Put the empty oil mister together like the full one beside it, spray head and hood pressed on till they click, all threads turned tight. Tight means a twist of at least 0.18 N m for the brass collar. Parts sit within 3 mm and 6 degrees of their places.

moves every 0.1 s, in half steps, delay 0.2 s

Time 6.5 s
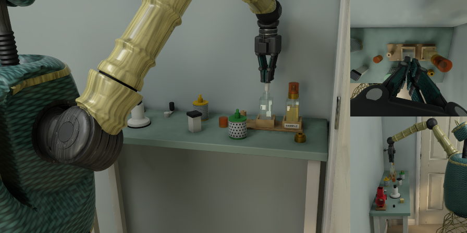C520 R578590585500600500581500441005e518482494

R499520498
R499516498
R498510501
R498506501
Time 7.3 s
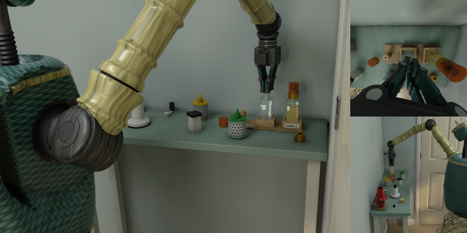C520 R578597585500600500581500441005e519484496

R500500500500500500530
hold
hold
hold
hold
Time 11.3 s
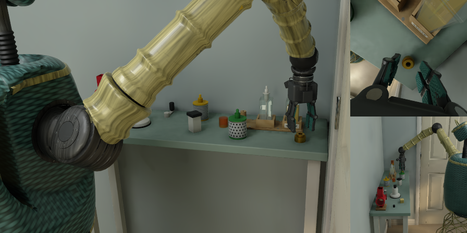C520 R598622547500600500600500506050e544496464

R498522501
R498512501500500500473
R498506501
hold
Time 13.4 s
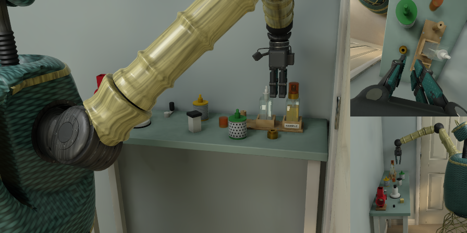C520 R583595563500600500536500593023e545496457

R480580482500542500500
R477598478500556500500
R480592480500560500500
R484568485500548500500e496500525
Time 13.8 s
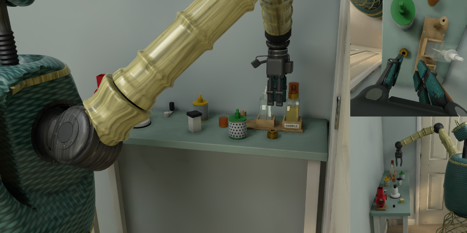C520 R580606561500600500555500584050e544495460

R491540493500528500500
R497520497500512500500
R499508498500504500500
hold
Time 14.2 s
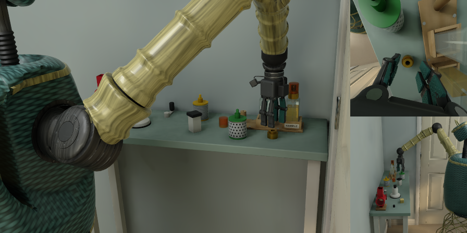C520 R578620558500600500577500564050e543495464

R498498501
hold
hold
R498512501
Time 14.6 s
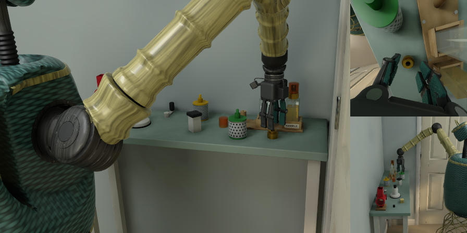C520 R578620558500600500578500563050e543495464

R497526499
R497534499
R498532501
R498522501
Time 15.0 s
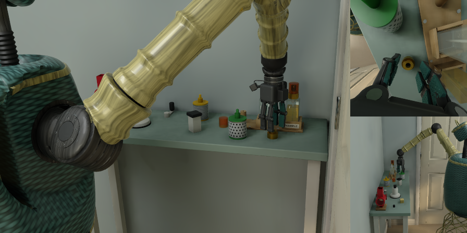C520 R577624558500600500578500563050e544497466

R498512501500500500473
R498506501
hold
hold
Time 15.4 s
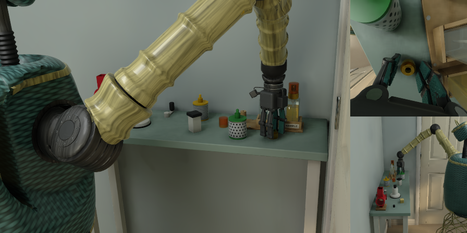C520 R577629558500600500578500563044e545498468

hold
hold
R500474500500486500500
R498446501500468500500
R499422503500450500500
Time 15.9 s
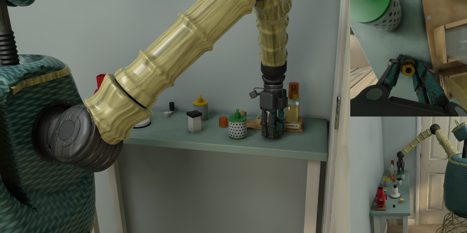C520 R577628558500600499577500564033e545498466

R498408507500436500500
R499402515500430500500e509504454
R499404522500430500500e509508467
R501408532500430500500e508508486
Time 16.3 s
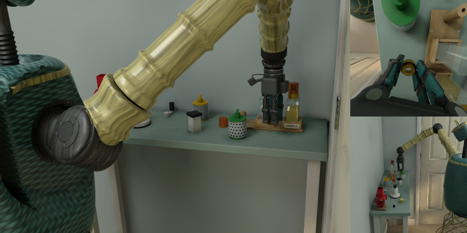C520 R577611559500600500545500590033e546497456

R499412543500428500500e507508506
R498424558500428500500e506510528
R499438573500430500500e507514549
R499464584500430500500e509524567
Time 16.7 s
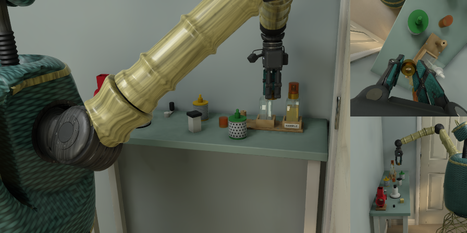C520 R577591567500600500492500600033e547499457

R499492585500430500500
R500526558500438500500
R501548521502450499500
R500542500502466499500
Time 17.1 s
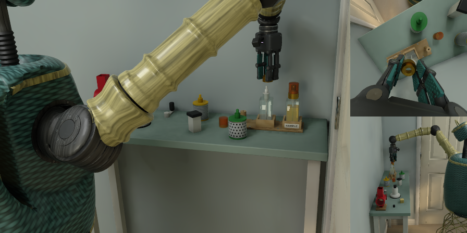C520 R578585584500600500442500582033e549505470

R499526498502480499500
R498514501500490500500
R498506501
hold
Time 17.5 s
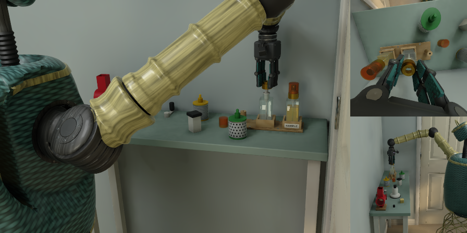C520 R578593584500600501425500566033e552509470

hold
hold
hold
hold
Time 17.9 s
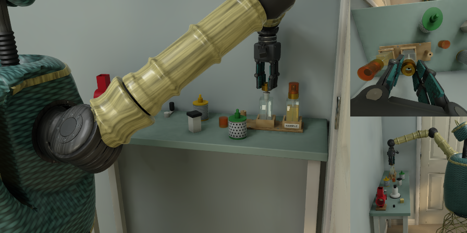C520 R578593585500600500425500566033e552509470

hold
R498500501
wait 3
R494506500499500492500
R489512500500500483500
R489512500499500481500
R492510501500500483500
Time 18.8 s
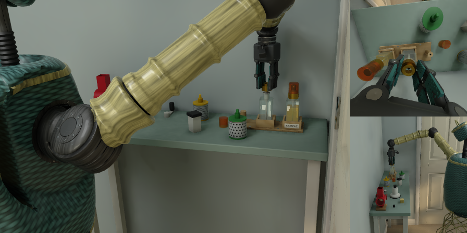C520 R577594585504600500425503566033e551506471

R498508501
R502506499
R506504498499500503500
R506502500500500506500
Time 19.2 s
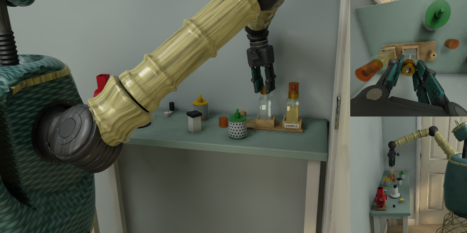C520 R576596585514599500426510566033e549504471

R503504501500500513500
R503504501500500517500
R503504501499500515500
R498502501500500511500
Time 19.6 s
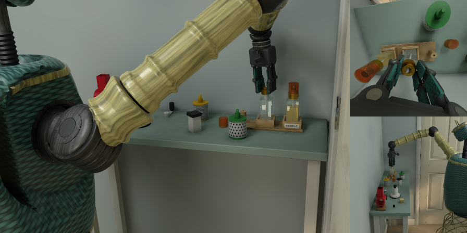C520 R577597585507600500425505566033e551507471

R496500501500500506500
hold
hold
hold
